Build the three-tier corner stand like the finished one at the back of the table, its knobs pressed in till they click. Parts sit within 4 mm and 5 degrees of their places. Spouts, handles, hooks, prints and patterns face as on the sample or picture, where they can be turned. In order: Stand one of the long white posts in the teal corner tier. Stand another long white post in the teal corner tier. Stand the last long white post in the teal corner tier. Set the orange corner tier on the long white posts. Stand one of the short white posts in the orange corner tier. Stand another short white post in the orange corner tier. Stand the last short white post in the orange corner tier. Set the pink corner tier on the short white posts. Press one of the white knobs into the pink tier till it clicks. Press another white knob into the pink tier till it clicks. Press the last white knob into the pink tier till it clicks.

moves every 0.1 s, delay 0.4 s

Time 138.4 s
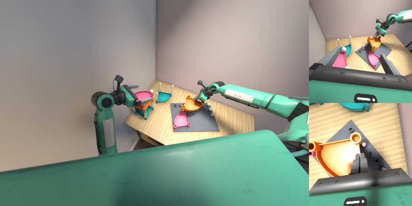C556 R577674376464591520549500587001e642585293 L485611342570544556563500422110e442653247

R456491533500495500500
R456492533500495500500
R456494534501494500500
R457495533501494499500
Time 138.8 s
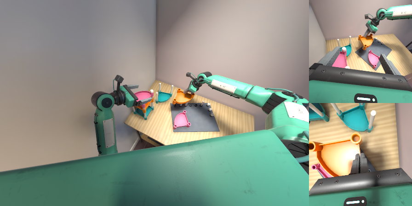C556 R559668391462591517541500591001e629590307 L485611342570544556563500422110e443653246

R459498531500495499500
R464499527500496500500
R473501520501497500500
R483501512
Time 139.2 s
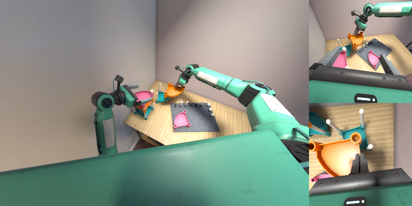C556 R540666406461591513533500594001e611593322 L485611342570544556563500422110e443653246

R492500505
hold
R500498499500500500500
hold
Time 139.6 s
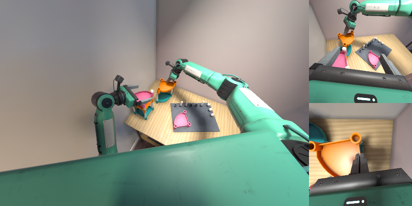C556 R525666418460591511527500596001e591594331 L485611342570544556563500422110e443653246

hold
R500501498
R500503497
R500506498
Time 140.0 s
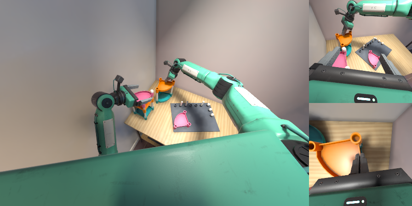C556 R523666420460591511526500596001e587594333 L485611342570544556563500422110e443653246

R500507498
R499507498
R499505498
R499503498
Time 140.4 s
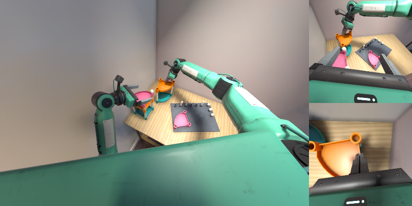C556 R523667420460591511526500596001e587594333 L485611342570544556563500422110e443653246

hold
hold
R500505499
R500510499
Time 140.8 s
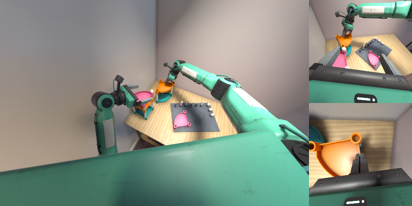C556 R523670420460591511526500596001e585595333 L485611342570544556563500422110e443653246

R500513498
R501517498
R501520498
R501520498
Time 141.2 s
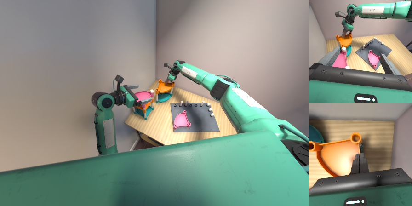C556 R523671420459591511526501596001e585596333 L485611342570544556563500422110e443653246

R501516498
hold
hold
hold
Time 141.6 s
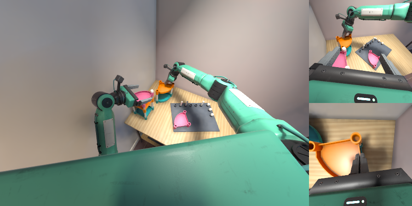C556 R523674421459591511526500596001e582597334 L485611342570544556563500422110e443653247

R501507498
R501500497
R500499497
R500499497500500499525
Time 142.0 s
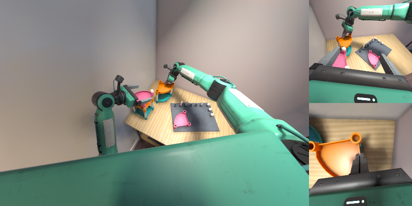C555 R523674422459591511526500596001e581597334 L485611343570544556563500422110e443653248

R500499497
hold
hold
hold
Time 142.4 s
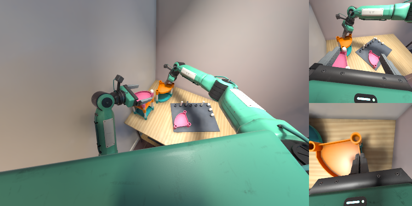C556 R523674420459591511526501596002e583597332 L485611342570544556563500422110e443653246

hold
R500493499
R500487498
R501481494501502500500
R503480487501506500500
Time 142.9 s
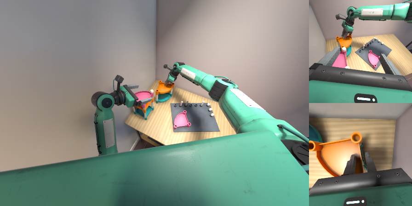C556 R523674420460591511526500596026e583597332 L485611342570544556563500422110e443653246

R507483478500512500500
R512488470500518501508
R519494465500524501500
R524499462500528501500
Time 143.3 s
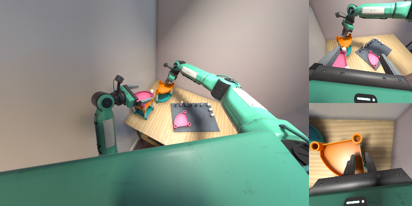C556 R523670419460591511527500596026e587595332 L485611342570544556563500422110e443653246

R528503464501529501500
R531508466501529501500
R533513471500530501500
R534517474500530501500
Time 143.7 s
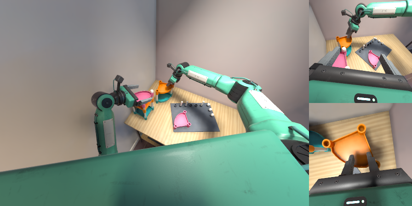C556 R529665408465591521551500586034e606593325 L485611342570544556563500422110e443653246

R534522478500530501500
R533527481500529501500e510511482
R528530485501526500500e503513487
R521529488501523500500e498515491
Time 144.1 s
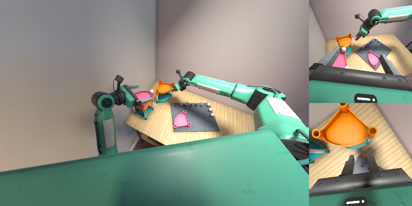C556 R542668394477591535583499556034e622593313 L485611342570544556563500422110e443653247

R513523492500516500500
R507515496500510500500
R502507497
hold
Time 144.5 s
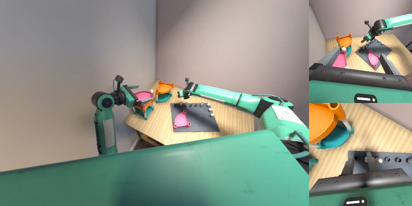C556 R555678387491590542598500522034e627598305 L485611342570544556563500422110e443653246

hold
hold
R499507500500501500500
R499517500
